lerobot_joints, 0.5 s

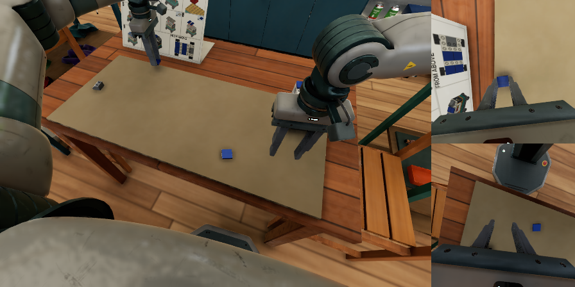R joints 104 29 -94 135 -80 83 -81, 397 -84 115, 0 0 -100, -10 99 0, 50. L joints 95 43 -102 58 97 -85 -71, 744 457 58, 0 0 -100, -100 -9 0, 31. Torso joints 553. Base. Camera 123 21 514, 52 15 -84, 27 -96 0
{"right_j1.pos": 104.0, "right_j2.pos": 28.8, "right_j3.pos": -94.4, "right_j4.pos": 135.2, "right_j5.pos": -79.7, "right_j6.pos": 83.1, "right_j7.pos": -80.6, "right_grip.pos": 39, "left_j1.pos": 95.3, "left_j2.pos": 42.7, "left_j3.pos": -101.5, "left_j4.pos": 57.8, "left_j5.pos": 97.2, "left_j6.pos": -85.2, "left_j7.pos": -70.6, "left_grip.pos": 24, "t1.pos": 552.5, "forward.pos": 0.0, "left.pos": 0.0, "turn_left.pos": 0.0}

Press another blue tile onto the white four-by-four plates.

{"right_j1.pos": 104.0, "right_j2.pos": 28.8, "right_j3.pos": -94.4, "right_j4.pos": 135.2, "right_j5.pos": -79.8, "right_j6.pos": 83.1, "right_j7.pos": -80.6, "right_grip.pos": 39, "left_j1.pos": 103.0, "left_j2.pos": 36.1, "left_j3.pos": -100.7, "left_j4.pos": 73.2, "left_j5.pos": 100.7, "left_j6.pos": -90.2, "left_j7.pos": -48.9, "left_grip.pos": 16, "t1.pos": 552.7, "forward.pos": 0.0, "left.pos": 0.0, "turn_left.pos": 0.0}
